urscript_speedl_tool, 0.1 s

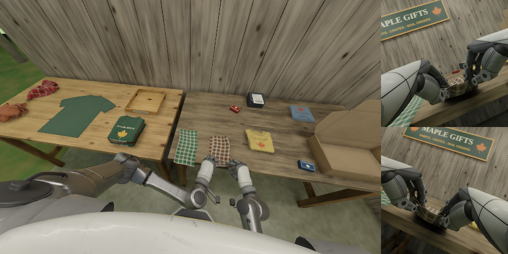R 215 684 273, -24 71 66, 11 -66 74, 0, tips 17 43 134, 26 55 136, 6 55 135, -11 51 132. L 137 685 285, 43 71 56, -11 66 -75, 0, tips 18 -45 133, 25 -60 134, 7 -59 134, -12 -56 131. Base. Head 9 52. Camera 732, 0 78 62, 100 0 0

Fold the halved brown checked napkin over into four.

speedl(in_tool([0.012, 0.053, -0.008, 0.49, 0.01, 0.16]), a=5) # right
rq_move(255) # right
set_thumb([0.000, 0.000, 0.000]) # right
set_index([0.000, 0.000, 0.000]) # right
set_middle([0.000, 0.000, 0.000]) # right
set_ring([0.000, 0.000, 0.000]) # right
speedl(in_tool([0.001, -0.056, -0.021, -0.56, 0.01, -0.19]), a=5) # left
rq_move(255) # left
set_thumb([0.000, 0.000, 0.000]) # left
set_index([0.000, 0.000, 0.000]) # left
set_middle([0.000, 0.000, 0.000]) # left
set_ring([0.000, 0.000, 0.000]) # left
set_base([0.000, 0.000, 0.00])
set_head([0.00, 0.00])
